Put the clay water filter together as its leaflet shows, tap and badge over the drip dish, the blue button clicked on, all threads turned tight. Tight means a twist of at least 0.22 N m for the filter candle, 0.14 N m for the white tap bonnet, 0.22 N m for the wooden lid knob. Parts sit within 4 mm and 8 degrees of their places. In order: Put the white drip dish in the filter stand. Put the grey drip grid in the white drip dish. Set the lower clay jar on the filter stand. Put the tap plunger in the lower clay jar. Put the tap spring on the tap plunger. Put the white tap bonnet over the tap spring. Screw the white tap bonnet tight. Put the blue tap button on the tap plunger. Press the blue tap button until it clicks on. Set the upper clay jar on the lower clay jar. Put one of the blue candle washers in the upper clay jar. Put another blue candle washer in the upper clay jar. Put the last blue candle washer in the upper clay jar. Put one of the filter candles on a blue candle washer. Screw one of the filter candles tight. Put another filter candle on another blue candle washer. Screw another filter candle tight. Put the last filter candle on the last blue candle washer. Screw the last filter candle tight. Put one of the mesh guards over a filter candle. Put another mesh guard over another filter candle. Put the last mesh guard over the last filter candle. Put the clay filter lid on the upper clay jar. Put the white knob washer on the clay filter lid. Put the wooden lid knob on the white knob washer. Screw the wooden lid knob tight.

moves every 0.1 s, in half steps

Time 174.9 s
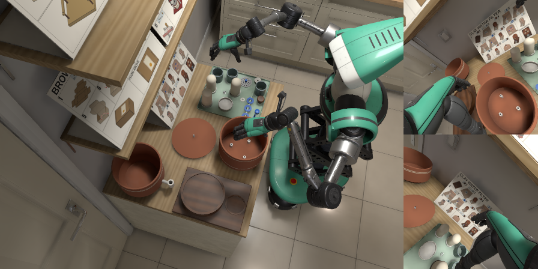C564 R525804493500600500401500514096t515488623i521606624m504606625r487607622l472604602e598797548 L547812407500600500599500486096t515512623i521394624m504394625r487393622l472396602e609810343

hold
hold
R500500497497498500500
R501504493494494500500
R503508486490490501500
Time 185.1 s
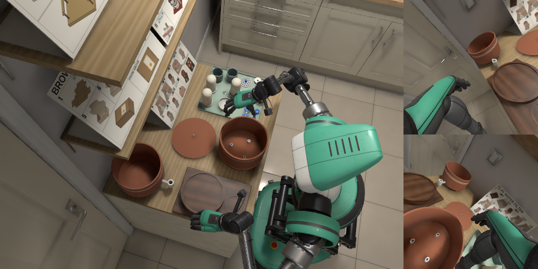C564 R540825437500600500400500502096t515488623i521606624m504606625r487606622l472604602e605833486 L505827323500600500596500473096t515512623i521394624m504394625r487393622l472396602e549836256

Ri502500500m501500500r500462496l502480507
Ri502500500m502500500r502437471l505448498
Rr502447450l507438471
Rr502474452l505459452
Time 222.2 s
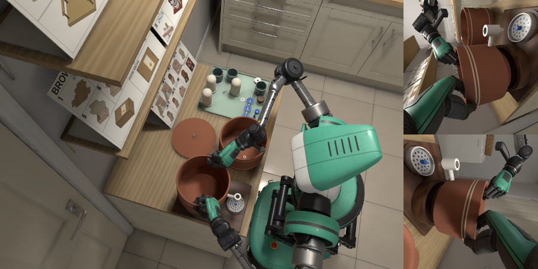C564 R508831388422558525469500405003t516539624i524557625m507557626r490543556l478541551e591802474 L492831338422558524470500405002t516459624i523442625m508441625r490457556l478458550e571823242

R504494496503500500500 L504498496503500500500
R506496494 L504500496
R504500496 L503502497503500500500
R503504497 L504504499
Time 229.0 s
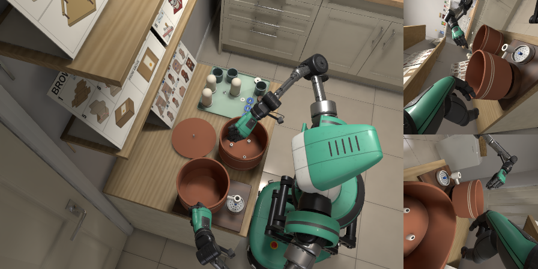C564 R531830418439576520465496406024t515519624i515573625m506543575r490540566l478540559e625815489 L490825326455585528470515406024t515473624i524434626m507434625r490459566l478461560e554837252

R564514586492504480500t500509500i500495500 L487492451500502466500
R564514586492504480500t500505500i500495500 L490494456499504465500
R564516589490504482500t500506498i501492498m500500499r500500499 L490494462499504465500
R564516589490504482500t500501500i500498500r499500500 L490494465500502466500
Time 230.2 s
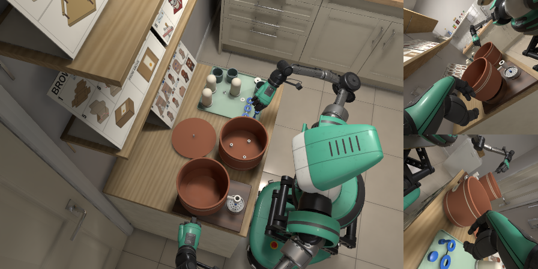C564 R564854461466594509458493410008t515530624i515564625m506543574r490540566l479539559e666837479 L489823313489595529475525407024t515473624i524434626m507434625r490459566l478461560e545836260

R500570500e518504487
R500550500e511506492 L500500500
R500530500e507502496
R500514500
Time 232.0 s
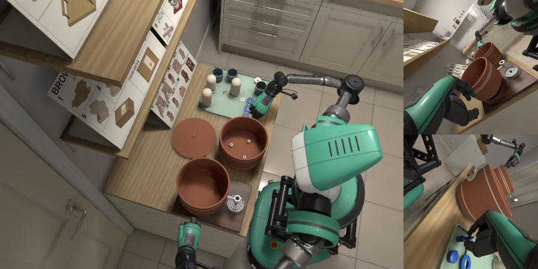C564 R564872462466594509458493410001t515535624i516559625m506543574r490540566l479539560e670837476 L488823313489595529475525407024t515473624i524434626m507434625r490459566l478461560e545836260

Rt500504500i500496500
Rt500504500i501495500
Rt500501500i500499500
Rt501505498i501495498m500500499r500500499l500500499
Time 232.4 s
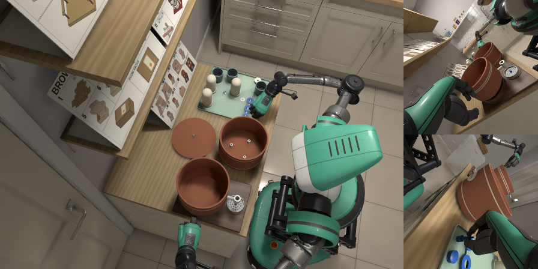C564 R564872462466594509458493410000t515537625i516557626m506543574r490540566l479539560e670837476 L488823313489595529475525407024t515473624i524434626m507434625r490459566l478461560e545836260

Rt501504498i501496498m500500498r500500498l500500498
Rt500501500i500499500m500500499r500500499l500500499
Rt500499501i500501501m500500501r500500501l500500501
Rt500498501i500502501
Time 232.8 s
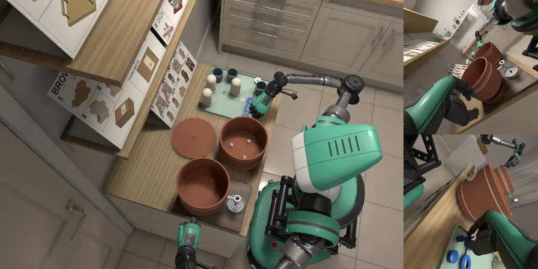C564 R564872462466594509458493410000t515537625i516558626m507543573r490540565l478539559e670837476 L488823313489595529475525407024t515473624i524434626m507434625r490459566l478461560e545836260

Rt500498500i500502500
Rt500497500i500503500
Rt500497500i499503500
Ri499502500
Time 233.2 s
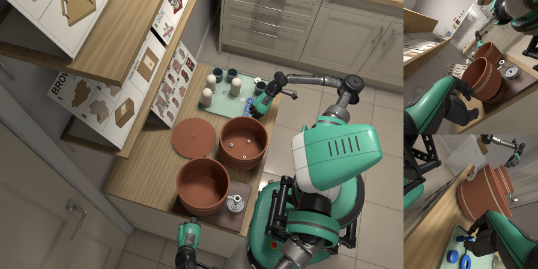C564 R564872462466594509458493410004t515533625i515561626m507544574r490540566l478539560e670837476 L488823313489595529475525407024t515473624i524434626m507434625r490459566l478461560e545836260

Rt500499499
Ri500500499
hold
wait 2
R499500501
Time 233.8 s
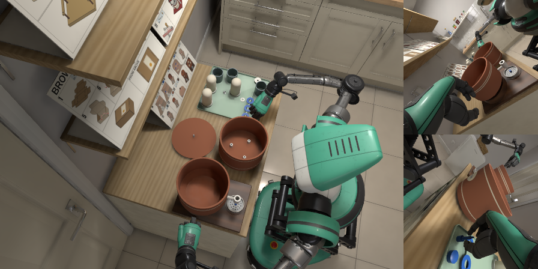C564 R564872462466594509458493410004t515533624i516561625m507544574r490540566l478539560e670837476 L488823313489595529475525407024t515473624i524434626m507434625r490459566l478461560e545836260

R497500503t500502500i500498500
Rt500504500i500496500
hold
Rt500504500i500496500
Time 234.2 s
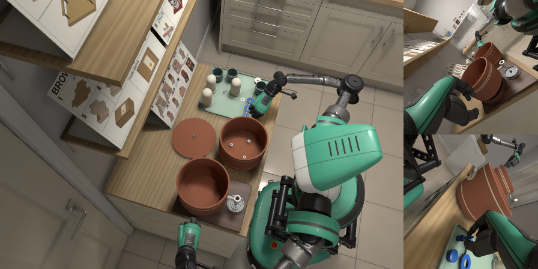C564 R563873462466594509458493410000t515536624i516558625m507544574r490540566l478539560e669837477 L488823313489595529475525407024t515473624i524434626m507434625r490459566l478461560e545836260

Rt500504500i500496500
Rt500499500i500499500
Rt501504498i501495498m500500499r500500499l501500499
Rt501505498m500500497r500500497l501500497
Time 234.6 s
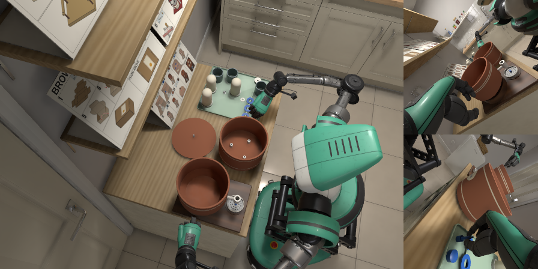C564 R563872462466594509458493410000t515536624i516556625m507544573r490540566l479539559e669837477 L488823313489595529475525407024t515473624i524434626m507434625r490459566l478461560e545836260

Rt501507498i501495498
Rm500500497r500500497l501500497
Rt500505499m500500497r500500497l500500498
Rm500500497l500501498
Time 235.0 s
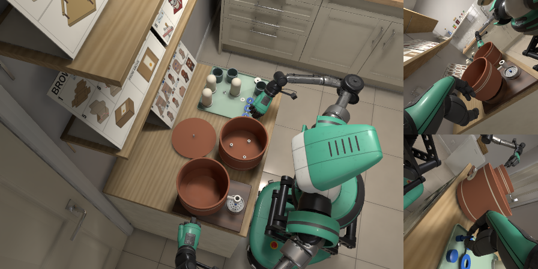C564 R563873462466594509458493410000t515537624i516556625m507544569r490540561l479539555e669837477 L488823313489595529475525407024t515473624i524434626m507434625r490459566l478461560e545836260

Rm500500497r500501498
R500498500
R500494500
R500486500m500500499r500501498l500501499
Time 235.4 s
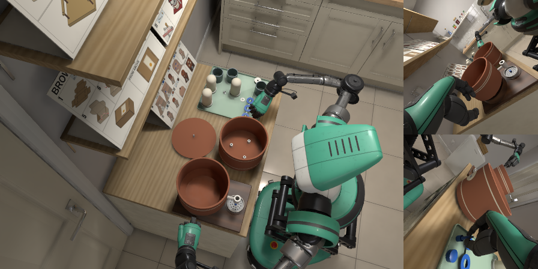C564 R563872462466594509458493410000t515537624i516556625m507544567r490541560l479540555e669837477 L488823313489595529475525407024t515473624i524434626m507434625r490459566l478461560e545836260

R500462500
R500434500
R500408500e479502513
R500396500
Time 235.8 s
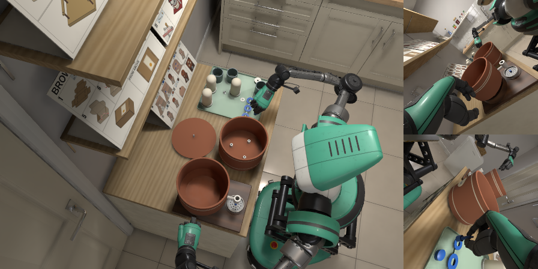C564 R563860462466594509458493410000t515537624i516556625m507544567r490542559l478541554e667837478 L488823313489595529475525407024t515473624i524434626m507434625r490459566l478461560e545836260

R499390499
R497392492
R493394476
R489402460
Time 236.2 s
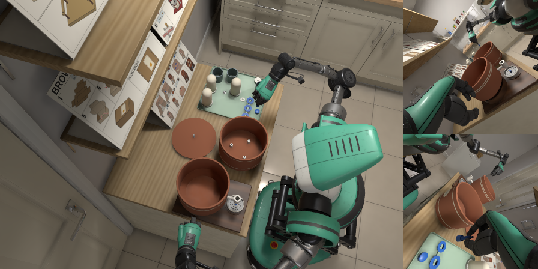C564 R563835459466594509458493410000t515537624i516556625m507544567r490542559l478541554e659833483 L488823313489595529475525407024t515473624i524434626m507434625r490459566l478461560e545836260

R483418438500496500500
R479440419500492500500
R474466404500492500500
R473486397500492500500
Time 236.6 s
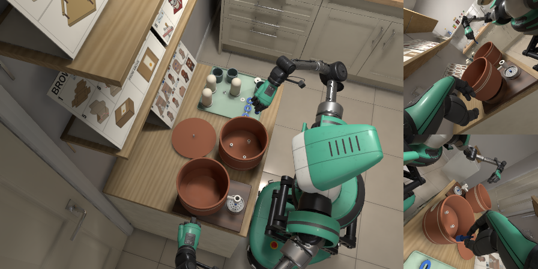C564 R558825442466594508462494408000t515537624i516556625m507544567r490542559l478541554e648825487 L488823313489595529475525407024t515473624i524434626m507434625r490459566l478461560e545836260

R473502394499492501500
R473510394499492501500
R473514394499492501500
R473514394499492501500e428460499
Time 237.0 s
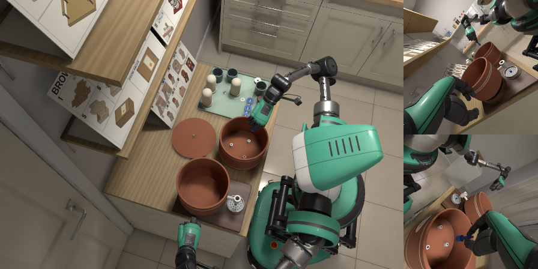C564 R553827420466594506467494406000t515537624i516556625m507544567r490542559l478541554e635818489 L488823313489595529475525407024t515473624i524434626m507434625r490459566l478461560e545836260

R473514394499492501500e425454493
R473514394499494501500e422450487
R472514395499494501500
R472512395499492501500
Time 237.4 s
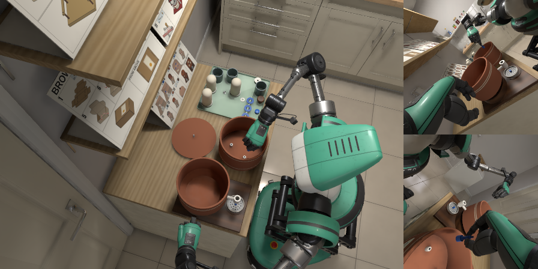C564 R547829398466594504472494404000t515537624i516556625m507544567r490542559l478541554e618808486 L488823313489595529475525407024t515473624i524434626m507434625r490459566l478461560e545836260

R472514395499492501500t501505499
R472514395499492501500e411452453
R470514394499494501500
R470514394500494503500
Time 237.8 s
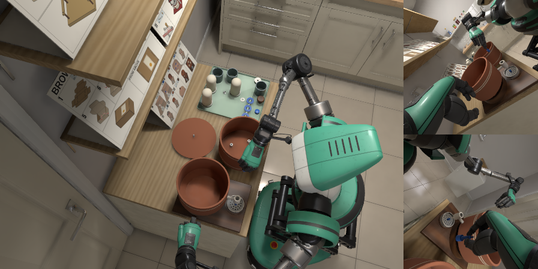C564 R542832376466594502477494403000t515537624i516556625m507544567r490542559l478541554e599799477 L488823313489595529475525407024t515473624i524434626m507434625r490459566l478461560e545836260

R472516395e418464429
R472518401499494501500e429466427
R474520412499494501500
R477520426499494501500
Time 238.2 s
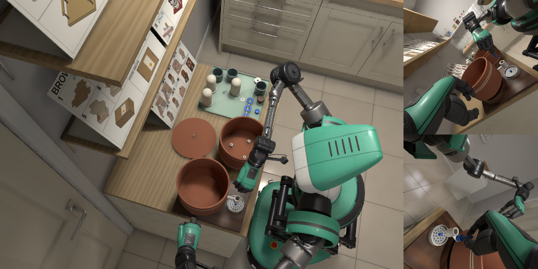C564 R537836357466594501481494402000t515537624i516556625m507544567r490542559l478541554e584792462 L488823313489595529475525407024t515473624i524434626m507434625r490459566l478461560e545836260

R486524452499496501500
R492524477
R496518493499498501500
R499508499
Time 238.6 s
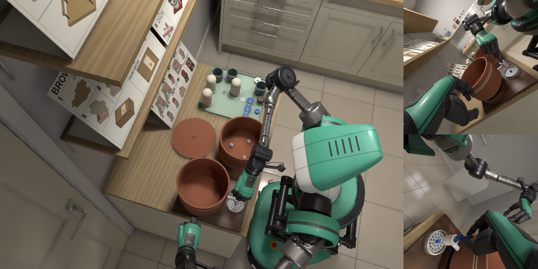C564 R535840352466594500483493402000t515537624i516556625m507544567r490542559l478541554e578792457 L488823313489595529475525407024t515473624i524434626m507434625r490459566l478461560e545836260

hold
R500500500
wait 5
R500500500
R500502503
R500506503
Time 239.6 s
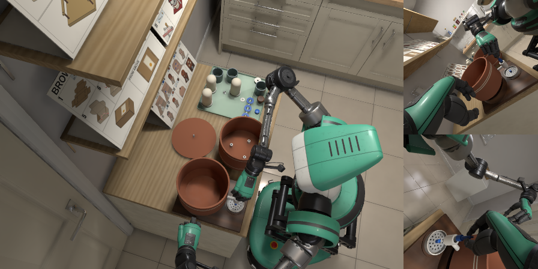C564 R535841352465594500483493402000t515537624i516556625m507544567r490542559l478541554e578793457 L488823313489595529475525407024t515473624i524434626m507434625r490459566l478461560e545836260

R499506504
R500506503
hold
R501504501
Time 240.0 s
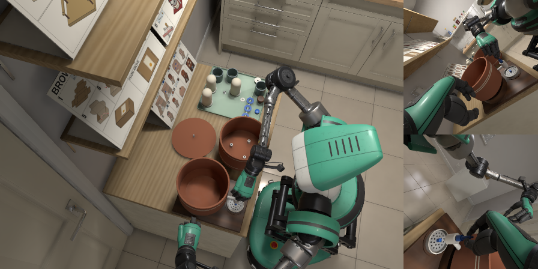C564 R535842352465594500483493402000t515537624i516556625m507544567r490542559l478541554e578793457 L488823313489595529475525407024t515473624i524434626m507434625r490459566l478461560e545836260

hold
R500504500
hold
R500504500t501506498
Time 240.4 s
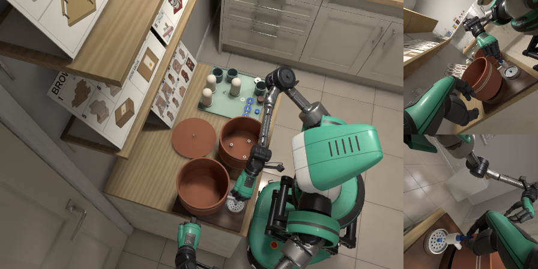C564 R535843352465594500483493402000t515537624i516556625m507544567r490542559l478541554e578793457 L488823313489595529475525407024t515473624i524434626m507434625r490459566l478461560e545836260

hold
R500504500
R501506499
R503510500
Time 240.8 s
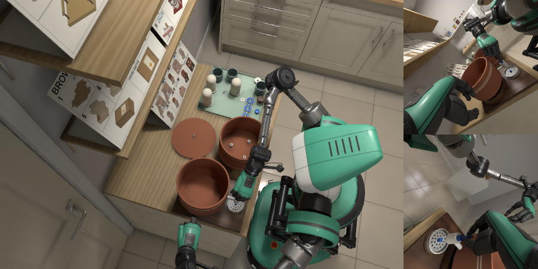C564 R535844352465594500483493402000t515538624i516556625m507544567r490542559l478541554e578794457 L488823313489595529475525407024t515473624i524434626m507434625r490459566l478461560e545836260

R501510501
R500510500
R500510500e501494496
R500510500e501496499
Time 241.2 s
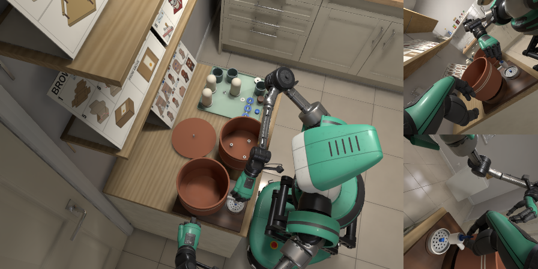C564 R535846352465594500483493402000t515538624i516556625m507544567r490542559l478541554e578794457 L488823313489595529475525407024t515473624i524434626m507434625r490459566l478461560e545836260

R500508500
R500510500
R501510501
R503510500
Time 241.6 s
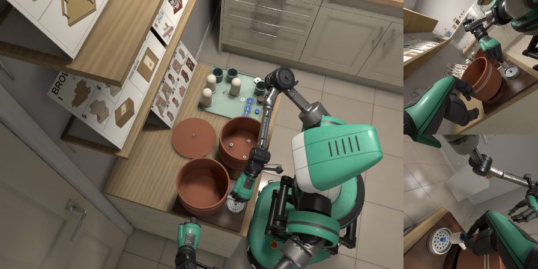C564 R535848352465594500483493402000t515538624i516556625m507544567r490542559l478541554e577794457 L488823313489595529475525407024t515473624i524434626m507434625r490459566l478461560e545836260

R501508499
R500508500
R500504500
hold
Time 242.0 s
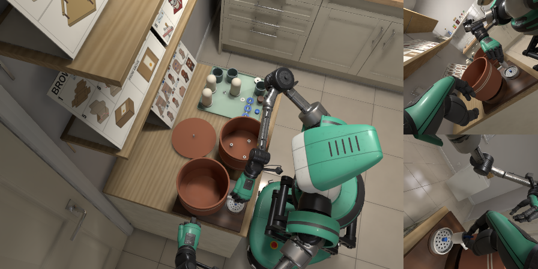C564 R535850352465594500483493402000t515538624i516556625m507544567r490542559l478541554e577795457 L488823313489595529475525407024t515473624i524434626m507434625r490459566l478461560e545836260

hold
R501498501501498501500t500503499i500498499
Rt500501500i500499500
R500496500t500499500i500501500
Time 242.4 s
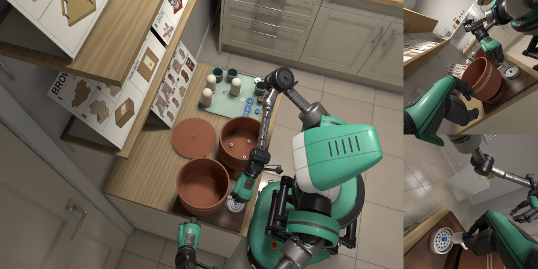C564 R535850352465594500484494402000t515537624i516557625m507544567r490542559l478541554e577795457 L488823313489595529475525407024t515473624i524434626m507434625r490459566l478461560e545836260

R500496500500502500500t500498500i500501500
R500490500t500497500i500502500
R501482499t500497500i499503500
R500472500t500496500i499504500m500500501r500500501l500500501
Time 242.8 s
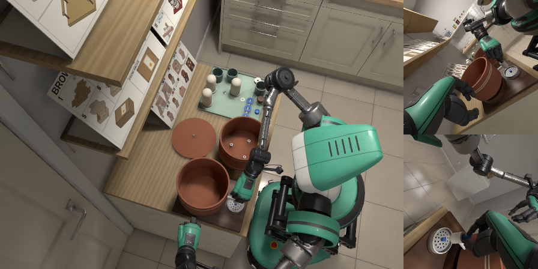C564 R535848352465594500483494402002t515534624i516559625m507544567r490542559l478541554e577794457 L488823313489595529475525407024t515473624i524434626m507434625r490459566l478461560e545836260

R501464501t500496500m500499503r500500503l500498503
R500452511500504500500i500503500m500500505r500500504l500499504e516486507
R500444525500510500500t500498500m500500505l500499504e525482514
R499452544501520499500t500498500i500503500m500499503l501499502e538476521
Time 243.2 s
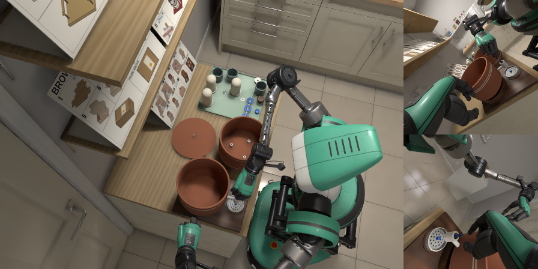C564 R535839355465594501480494402008t515531624i516563625m507544571r490542562l478540557e580792459 L488823313489595529475526407024t515473624i524434626m507434625r490459566l478461560e545836260

R499468561503530500500t500498500m499500502r499500502l500500501
R496482581506536500500m499500502l501500501
R496490595506538500500
R494500602504536499500r500499501e559504548
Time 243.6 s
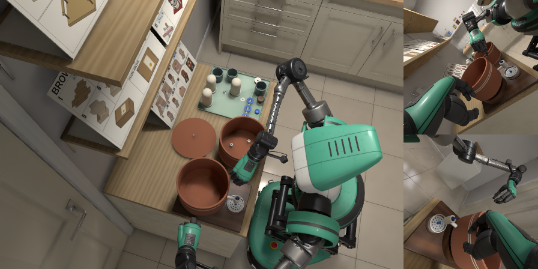C564 R534834370466593512458496409010t515529624i516565625m506543574r490542564l479539559e591789466 L488823313489595529475526407024t515473624i524434626m507434625r490459566l478461560e545836260

R496506603503536500500
R496508600504536501500r500499501
R496510598506538500500r500499501
R494510596507538499500e547514530
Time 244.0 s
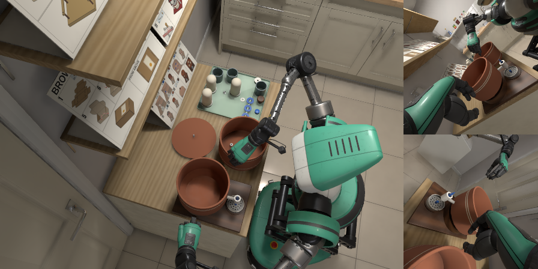C564 R533835389470593520439497421010t515529624i516565625m506543574r490541565l479539559e602792475 L488823313489595529475526407024t515473624i524434626m507434625r490459566l478461560e545836260

R493510598506538500500e547514527
R494508596506538500500e544516524
R496508598506538500500e540520523
R496510598506538500500e535522518
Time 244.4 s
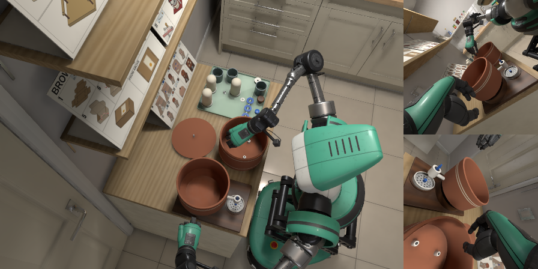C564 R532838412478592531418500443010t515529624i516565625m506543574r490540566l479539559e611796481 L488823313489595529475526407024t515473624i524434626m507434625r490459566l478461560e545836260

R493508598506538500500e535520518
R493508598506538500500
R493508598507538499500
R493510598507538499500
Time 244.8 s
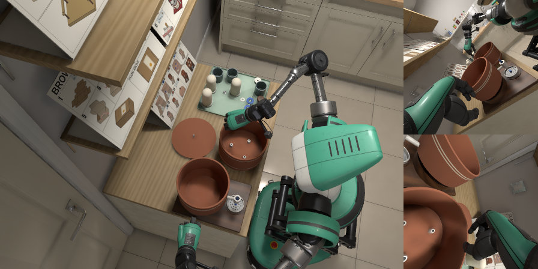C564 R531839432487591539406501467010t515529624i516565625m506543574r490540566l479539559e618801484 L488823313489595529475526407024t515473624i524434626m507434625r490459566l478461560e545836260

R493510598506538500500
R493510598506538500500e516516507
R493508598506538500500e514512506
R493508598506538500500e511512506
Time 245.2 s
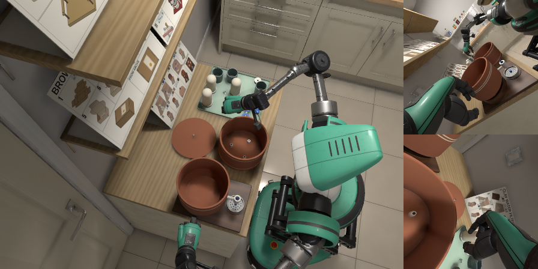C564 R530841452499590543400502493010t515529624i516565625m506543574r490540566l479539559e622805486 L488823313489595529475525407024t515473624i524434626m507434625r490459566l478461560e545836260

R494510599506538500500e507512504
R493510600506536500500e506508503
R492508602506534500500
R493510606506534500500
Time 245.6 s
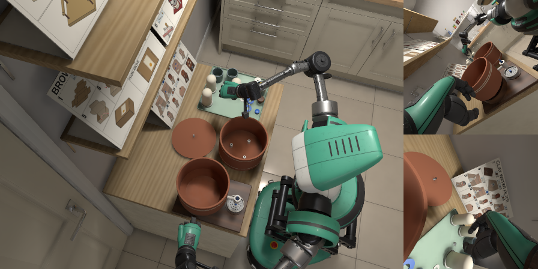C564 R529843470509589545401502516010t515529624i516565625m506543574r490540566l479539559e623807487 L488823313489595529475525407024t515473624i524434626m507434625r490459566l478461560e545836260

R494516607506534500500
R494522602506536500500
R493526589506536500500
R494534568506532500500e480496497
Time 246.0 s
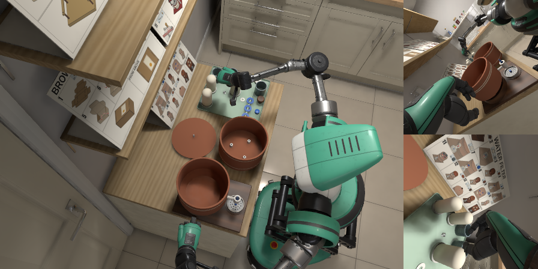C564 R528847494522588543410501543010t515529624i516565625m506543574r490540566l479539559e621809487 L488823313489595529475525407024t515473624i524434626m507434625r490459566l478461560e545836260

R496540549504526501500e482504499
R496542527504514501500e489516503
R499542510
R500524500
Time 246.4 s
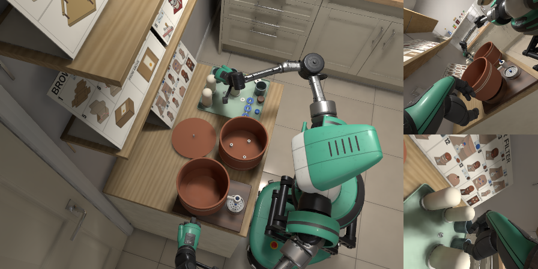C564 R527856501527587542416500554010t515529624i516565625m506543574r490540566l479539559e619812487 L488823313489595529475525407024t515473624i524434626m507434625r490459566l478461560e545836260

hold
hold
hold
hold
R500512494
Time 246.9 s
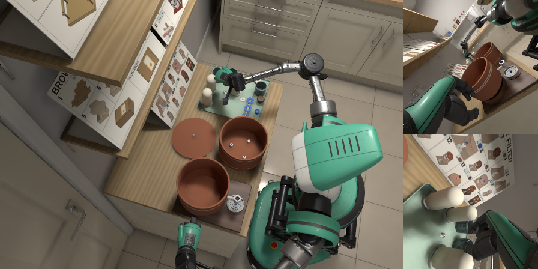C564 R527857500527587542416500554010t515529624i516565625m506543574r490540566l479539559e619812487 L488823313489595529475525407024t515473624i524434626m507434625r490459566l478461560e545836260

R500524489
R500534492
R500536497
R500538500
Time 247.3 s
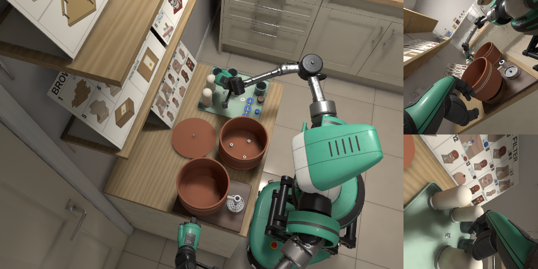C564 R527863499527587542416500554010t515529624i516565625m506543574r490540566l479539559e618813488 L488823313489595529475525407024t515473624i524434626m507434625r490459566l478461560e545836260

R501538499
R500536500
R500536500
R500534500
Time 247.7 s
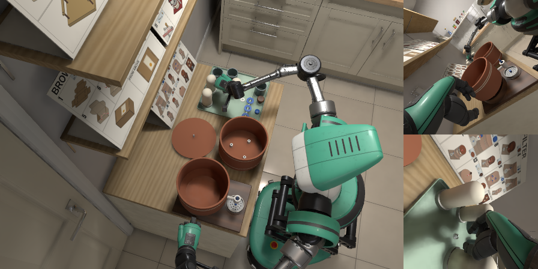C564 R527871499527587542416500554010t515529624i516565625m506543574r490540566l479539559e617815488 L488823313489595529475525407024t515473624i524434626m507434625r490459566l478461560e545836260

R501530499
R501518499
hold
R500500500
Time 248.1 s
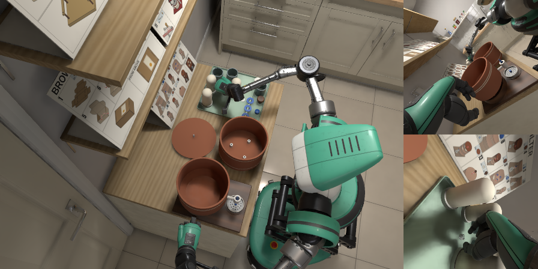C564 R527875499527587542416500554010t515529624i516565625m506543574r490540566l479539559e617817488 L488823313489595529475525407024t515473624i524434626m507434625r490459566l478461560e545836260

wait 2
R500502500
R500506500
R499508501
R499510501
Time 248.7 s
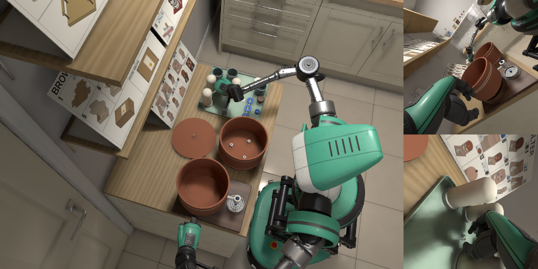C564 R527877499527587542416500554010t515529624i516565625m506543574r490540566l479539559e616817488 L488823313489595529475525407024t515473624i524434626m507434625r490459566l478461560e545836260

R500512500
R501512499
R500512500
R500510500
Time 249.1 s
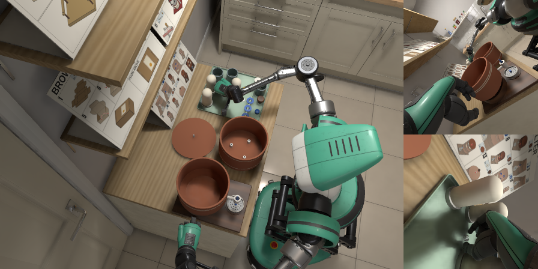C564 R527879499527587542416500554010t515529624i516565625m506543574r490540566l479539559e616817488 L488823313489595529475525407024t515473624i524434626m507434625r490459566l478461560e545836260

R500510500
R500510500
R500508500
R503498500
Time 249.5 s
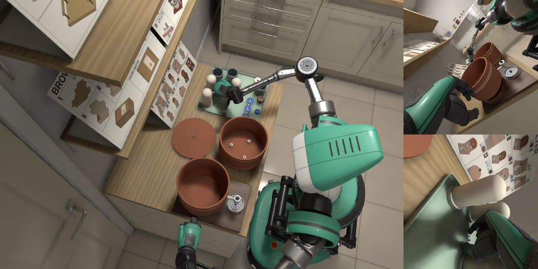C564 R527880499526587542416499554010t515529624i515565625m506543574r490540566l479539559e615818488 L489823313489595529475526407024t515473624i524434626m507434625r490459566l478461560e545836260

R501498501
hold
R500500500
Ri499500500
hold
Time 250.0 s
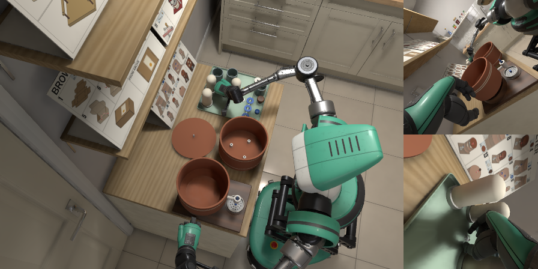C564 R527880499527587542416500554010t515529624i515565625m506543574r490540566l479539559e616818488 L488823313489595529475525407024t515473624i524434626m507434625r490459566l478461560e545836260

hold
R499498499t500504500i500495500
hold
R499496499t500504500i501495500
Rt500504500i501495500
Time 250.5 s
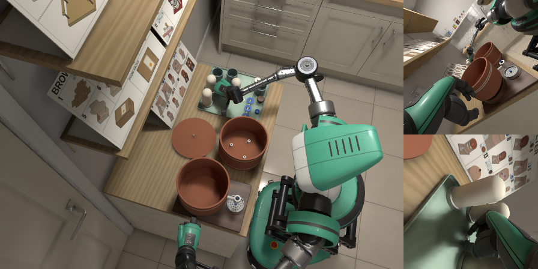C564 R526880499527587542416500554004t515533624i516560625m506543574r490540566l479539559e615818488 L488823313489595529475525407024t515473624i524434626m507434625r490459566l478461560e545836260

Rt500504500i501495500
R501500499t500499500i500497500
Rt500504499i500496499m500500499r500500499
Ri500496498m500500497r500501498l500500498
